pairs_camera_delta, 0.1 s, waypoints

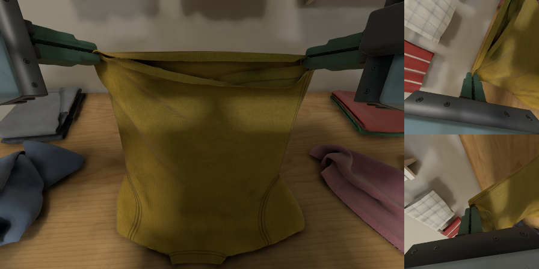R 149 -99 247, -35 -23 91, -19 97 17, 2. L -151 -105 247, 35 -23 91, 20 97 17, 3. Base. Head 0 45. Camera 406, 0 -71 -71

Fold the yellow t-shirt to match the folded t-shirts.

R: position x=+1 y=-4 z=+52 rotation rx=+0.0 ry=+0.4 rz=+0.4 grip=-1 | L: position x=+2 y=-4 z=+53 rotation rx=+0.0 ry=+0.3 rz=+0.4 grip=-2 | base forward=+0 left=+0 turn_left=+0.0 | head pan=+0.0 tilt=-0.8
